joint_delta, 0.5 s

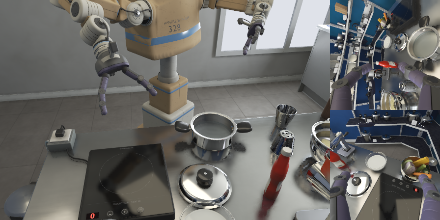R joints 21 115 -29 97 -28 4 -150, 443 -656 367, 78 -18 -60, -27 -96 -7, 126, tips 0 -74 146, 0 74 147. L joints 82 26 -69 93 -41 4 103, 489 -43 365, 26 -88 -39, -47 24 -85, 50, tips 0 34 146, 0 -33 147. Torso joints 566. Camera 893 -1002 715, -56 61 -56, 74 67 0

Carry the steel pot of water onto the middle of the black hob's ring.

R112491781249494487559500t500500500i500500500 L453445446494643313308501t500500500i500499500
